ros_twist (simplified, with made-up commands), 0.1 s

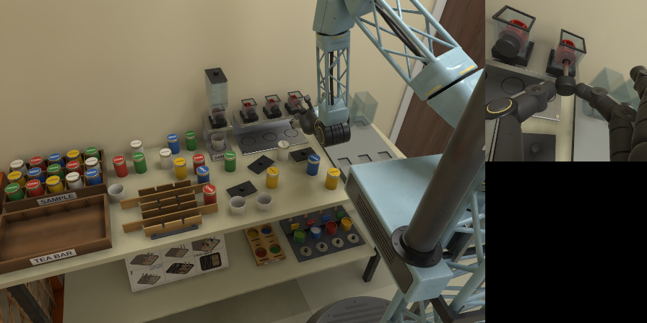R 699 139 169, 92 -3 -38, 11 -93 34, 24, tips 0 -26 175, 30 95 176, 0 22 177, -30 94 177. Base. Camera -402 600 962, 73 -15 -66, -19 -98 1

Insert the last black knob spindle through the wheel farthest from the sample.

twist: {linear: {x: 0.000, y: 0.000, z: 0.000}, angular: {x: 0.00, y: 0.00, z: 0.00}}
gripper: {position: 0.010}
thumb: {thumb_x: 0.000, thumb_y: 0.000, thumb_z: 0.000}
index: {index_x: 0.000, index_y: 0.000, index_z: 0.000}
middle: {middle_x: 0.000, middle_y: 0.000, middle_z: 0.000}
ring: {ring_x: 0.000, ring_y: 0.000, ring_z: 0.000}
cmd_vel: {linear: {x: 0.000, y: 0.000}, angular: {z: 0.00}}
